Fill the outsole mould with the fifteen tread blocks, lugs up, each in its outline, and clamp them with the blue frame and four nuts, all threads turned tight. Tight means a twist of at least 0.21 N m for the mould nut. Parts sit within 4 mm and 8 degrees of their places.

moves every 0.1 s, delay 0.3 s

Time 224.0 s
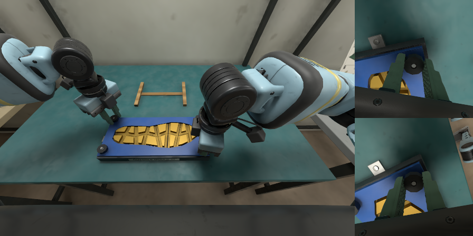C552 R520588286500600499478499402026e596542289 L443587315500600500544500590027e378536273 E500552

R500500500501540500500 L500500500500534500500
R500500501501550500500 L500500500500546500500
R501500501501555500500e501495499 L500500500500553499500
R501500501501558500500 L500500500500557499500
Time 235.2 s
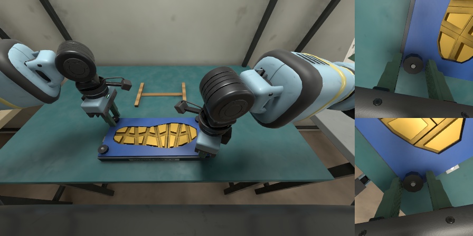C552 R520589286500600500524500597036e597537289 L443588314500600499513500401036e378539273 E500552

R500500500499443500500 L501500500500443501500
R500501500499442500500 L501501500500442500500e499498499
R499500500499442500500 L500500500501442500500
R500500500500442500500e500502500 L499500500500442500500
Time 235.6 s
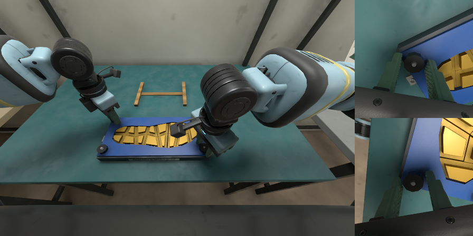C552 R520588286500600501442499582036e597538289 L443587314500600500583500445036e378538273 E500552

R500500500499443500500 L500500500500443500500
R500500500499443500500 L500500501500443501500e500497500
R500500500499442501500 L500500500500442501500
R500500500499443501500e500503500 L500500500500443500500
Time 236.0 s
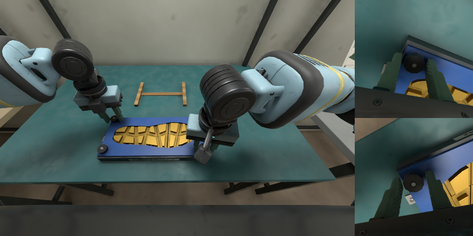C552 R520588286500600500400500510036e597540289 L443588314501600500596499527036e378537273 E500552

R500500500500443500500 L500500500500443500500e499498499
R500500500500446500500 L500500500500443501500
R500499500499456500483 L500499500501451501483
R500500500499475500500 L500500500500472500500
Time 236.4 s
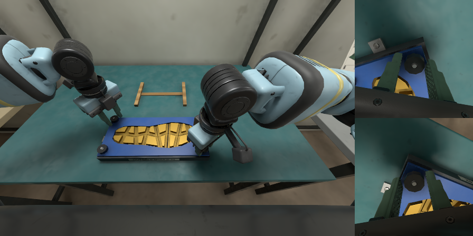C552 R520588286500600499427499432036e597541289 L443587314500600500544500590036e378537273 E500552

L500500499500491500500
hold
hold
L500500499500501500490
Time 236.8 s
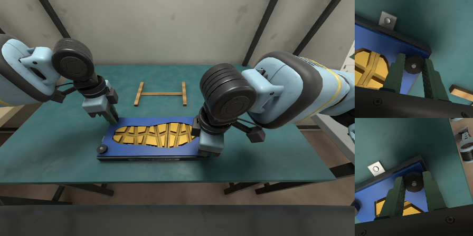C552 R520588285500600499480499402026e596542289 L443587314500600500479500598026e378536273 E500552

R500500500501500500490
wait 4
R500500501501520500500 L500500499500523500500e499498499
R500500501501541500500 L500500499500546499500
R500500501501552500500e502494499 L500500499499556499500
R500500501502556500500 L500500499499558499500
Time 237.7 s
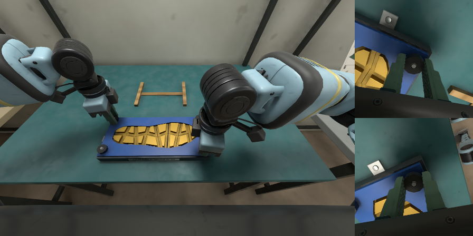C552 R520588285500600499481499402026e596542289 L443587314500600501478499598026e378536273 E500552

R500500501502558499500 L500500499499559499500e500500500
R500500501501558499500 L500500499499558499500
R501500501501558499500 L500500499499558499500
R501500501501558499500e499494500 L500500499499558499500
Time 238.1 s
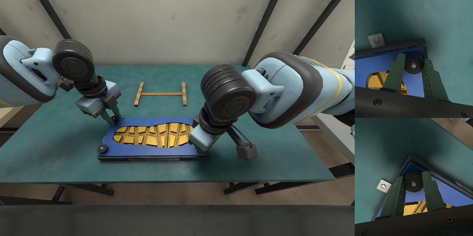C552 R520588286499600499422499437026e597541289 L443588315500600501550499587026e378537273 E500552

R501500501501558498500 L500500499499558499500e500499500
R501500501501558498500 L500500499499558499500
R501500501501558498500 L500500499499558499500
R502500501501558498500 L500500499499557499500
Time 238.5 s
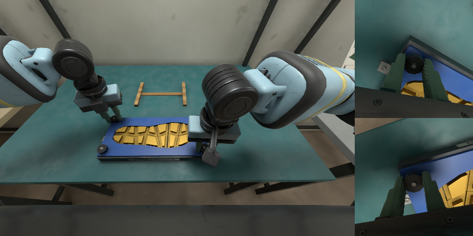C552 R520588285498600499401498517026e597540289 L443587314500600500598500520026e378538273 E500552

R502500501501558498500e499494500 L500500499499558500500e500501501
R502500501501558498500 L500500499499558500500
R502500500501557499500 L500500499498557500500
R502500500501558499500e499493500 L500500499498557500500e500500500
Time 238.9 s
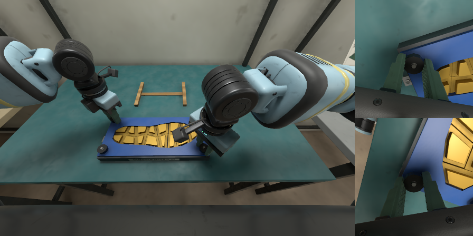C552 R520588286499600500448499585026e597539289 L443588315500600501579500439026e378538273 E500552

R502500500501558499500 L499500499498558500500
R502500500501557498500 L499500499499557500500
R501500500501559498500e499492500 L499500499499558500500e501501501
R501501500501559498500 L500500499499559500500
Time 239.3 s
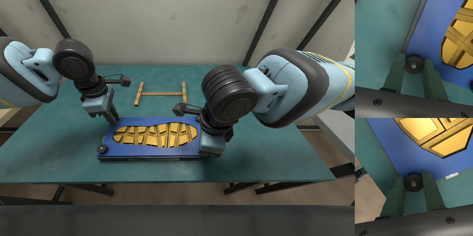C552 R520588286499600500530500595026e597536289 L443588314500600501506501400026e378539273 E500552

R501501500501560498500 L500500499499560500500
R501501500501559498500 L500500499499559500500e501501501
R501501500501558499500e497493500 L500500499499559500500
R501501500501558499500 L500500499499558500500e500500500
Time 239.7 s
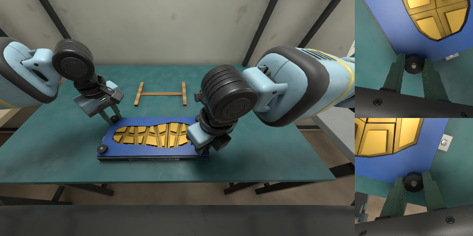C552 R520588286499600500592501540026e597534289 L443588314500600501429501430026e378539273 E500552

R501501500500557499500 L500500499499557500500
R501501500500554499500 L500500499499556500500
R500501500500548498510 L500500499499552500510e501501501
R500501500500530498500 L500500499499533500500
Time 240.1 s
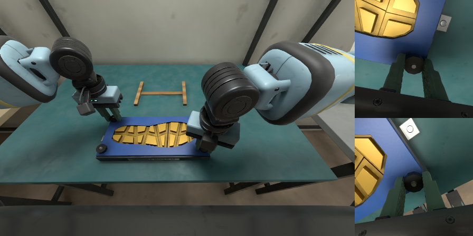C552 R520587285499600500590501455026e597531288 L443587314500600501400500509026e378539273 E500552

R500500500
L500500501500502500500
hold
L500500500
